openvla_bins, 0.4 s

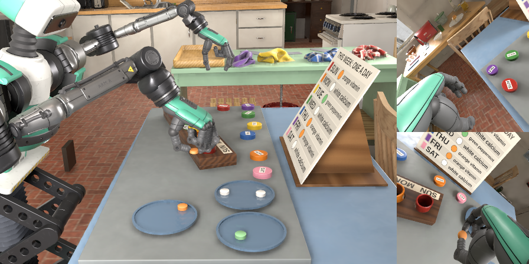R -8 48 942, -2 94 33, 100 3 -3, 6, tips 18 31 107, 18 61 108, 6 45 65, -10 41 58, -22 41 53. L 65 -227 1534, 3 94 34, -99 -2 12, 47, tips 15 -16 125, 24 -78 125, 6 -78 126, -10 -40 66, -22 -39 60. Base. Camera 434, -3 -94 -33

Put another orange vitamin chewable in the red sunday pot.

145 109 189 128 127 132 0 128 128 128 128 128 128 128 128 128 128 128 128 128 128 128 128 128 128 128 128 128 125 128 128 128 128 128 128 128 128 128 128 128 128 128 128 128 128 128 128
